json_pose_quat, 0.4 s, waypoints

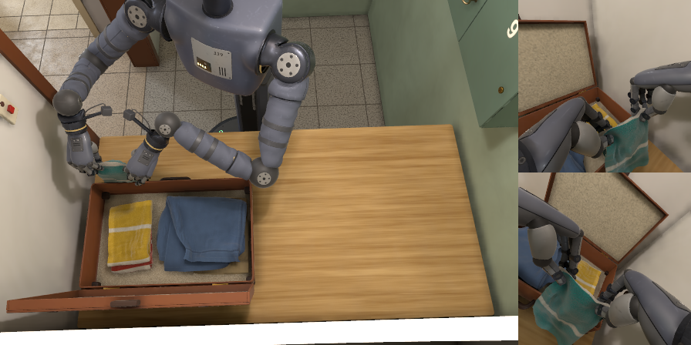R 497 -230 258, 3 6 -100, 88 46 6, 2, tips 17 36 125, 21 53 126, 6 54 125, -13 49 122, -27 49 109. L 465 -144 257, 14 -56 -82, -99 -15 -6, 2, tips 15 -34 124, 22 -51 126, 3 -52 127, -13 -47 122, -28 -82 110. Base. Camera 693 432 1402, -31 -16 -94, -42 91 -2
{"right": {"position": [0.497, -0.230, 0.258], "rotation": [0.001, -0.517, -0.855, -0.035], "gripper": 0.002, "thumb": [0.017, 0.036, 0.125], "index": [0.021, 0.053, 0.126], "middle": [0.006, 0.054, 0.125], "ring": [-0.013, 0.049, 0.122], "little": [-0.027, 0.049, 0.109]}, "left": {"position": [0.465, -0.144, 0.257], "rotation": [0.172, 0.716, -0.629, 0.247], "gripper": 0.002, "thumb": [0.015, -0.034, 0.124], "index": [0.022, -0.051, 0.126], "middle": [0.003, -0.052, 0.127], "ring": [-0.013, -0.047, 0.122], "little": [-0.028, -0.082, 0.110]}, "base": [0.000, 0.000, 0.000]}

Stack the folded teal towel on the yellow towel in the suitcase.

{"right": {"position": [0.633, -0.164, 0.214], "rotation": [-0.001, -0.465, -0.884, -0.035], "gripper": 0.000, "thumb": [0.022, 0.081, 0.098], "index": [0.018, 0.024, 0.111], "middle": [0.005, 0.041, 0.118], "ring": [-0.012, 0.047, 0.121], "little": [-0.027, 0.050, 0.109]}, "left": {"position": [0.593, -0.081, 0.212], "rotation": [0.156, 0.753, -0.585, 0.258], "gripper": 0.000, "thumb": [0.022, -0.078, 0.099], "index": [0.018, -0.023, 0.111], "middle": [0.005, -0.037, 0.118], "ring": [-0.012, -0.047, 0.121], "little": [-0.028, -0.083, 0.110]}}
